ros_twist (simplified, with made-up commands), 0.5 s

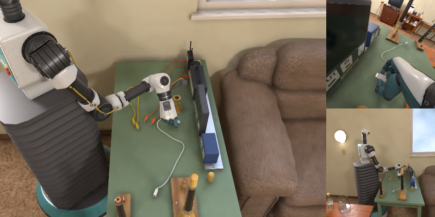R 429 -379 781, 24 -18 -96, -61 -79 0, 7, tips 17 32 107, 18 63 108, 7 45 62, -10 43 56, -22 42 51. Base. Camera -209 -996 1922, 43 48 -76, 76 -65 1

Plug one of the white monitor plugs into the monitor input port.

twist: {linear: {x: -0.001, y: 0.001, z: -0.001}, angular: {x: 0.00, y: 0.00, z: 0.00}}
gripper: {position: 0.000}
thumb: {thumb_x: -0.002, thumb_y: -0.004, thumb_z: 0.003}
index: {index_x: -0.001, index_y: 0.003, index_z: 0.002}
middle: {middle_x: 0.000, middle_y: 0.000, middle_z: 0.000}
ring: {ring_x: 0.000, ring_y: 0.000, ring_z: 0.000}
little: {little_x: 0.000, little_y: 0.000, little_z: 0.000}
cmd_vel: {linear: {x: 0.000, y: 0.000}, angular: {z: 0.000}}
